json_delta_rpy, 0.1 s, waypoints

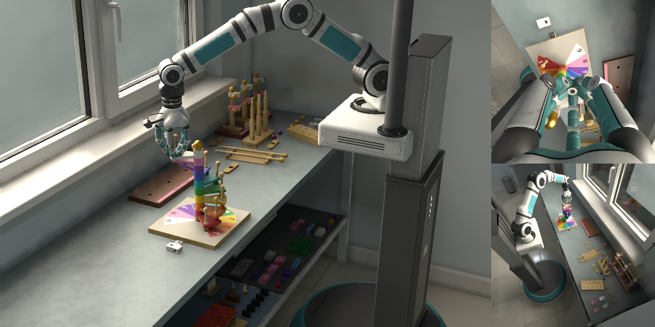R 551 430 997, 0 0 -100, 34 -94 0, 12, tips 0 -15 147, 13 -5 147, 7 10 147, -8 12 146, -14 -5 146. Base. Camera -553 2126 1865, 41 -81 -41, -89 -45 0

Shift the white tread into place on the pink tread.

{"arm": {"position": {"x": -2.1, "y": 2.6, "z": -1.1}, "rotation": {"roll": -0.1, "pitch": 0.1, "yaw": 2.5}, "grip": 0.00, "thumb": {"thumb_x": 0.0, "thumb_y": 12.0, "thumb_z": -6.0}, "index": {"index_x": -17.0, "index_y": 6.0, "index_z": -10.0}, "middle": {"middle_x": -9.0, "middle_y": -12.0, "middle_z": -10.0}, "ring": {"ring_x": 10.0, "ring_y": -14.0, "ring_z": -9.0}, "little": {"little_x": 16.0, "little_y": 6.0, "little_z": -9.0}}, "base": {"forward": -0.1, "left": -0.2, "turn_left": 0.0}}
